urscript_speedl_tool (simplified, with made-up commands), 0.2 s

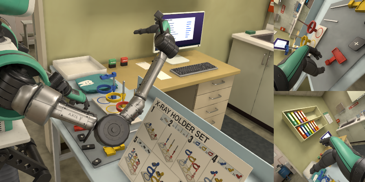R 61 260 1087, -65 16 75, 69 -28 66, 96, tips 15 -12 123, 21 106 124, 4 106 125, -13 107 122, -28 104 102. L -234 721 1161, -9 96 25, -94 0 -34, 34, tips 14 -22 125, 23 -71 126, 6 -71 126, -10 -41 66, -21 -39 60. Base. Camera 1614, 3 45 89, 100 -8 0

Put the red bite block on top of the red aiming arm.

right: speedl(in_tool([0.000, 0.000, 0.000, 0.00, 0.00, 0.00]), a=5)
right: rq_move(0)
right: set_thumb([0.000, 0.000, 0.000])
right: set_index([0.000, 0.000, 0.000])
right: set_middle([0.000, 0.000, 0.000])
right: set_ring([0.000, 0.000, 0.000])
right: set_little([0.000, 0.000, 0.000])
left: speedl(in_tool([0.004, -0.002, 0.012, 0.00, 0.00, 0.00]), a=5)
left: rq_move(167)
left: set_thumb([0.004, -0.005, 0.000])
left: set_index([0.000, 0.005, 0.000])
left: set_middle([0.000, 0.000, 0.000])
left: set_ring([0.000, 0.000, 0.000])
left: set_little([0.000, 0.000, 0.000])
set_base([0.000, 0.000, 0.00])
